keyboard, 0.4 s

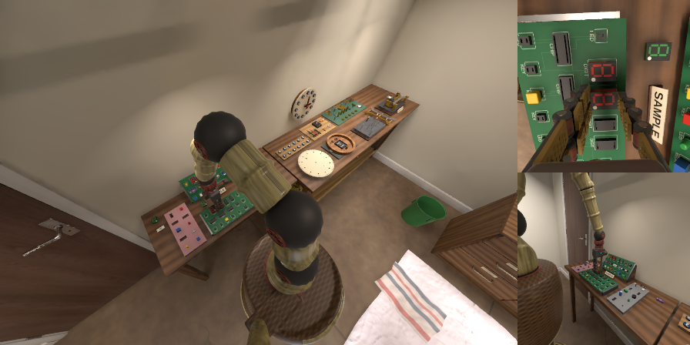R -230 893 432, 0 100 0, -62 0 78, 35. Base. Camera 959, 0 81 59, 100 0 0

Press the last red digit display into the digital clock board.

> d1 f15 s1 x8
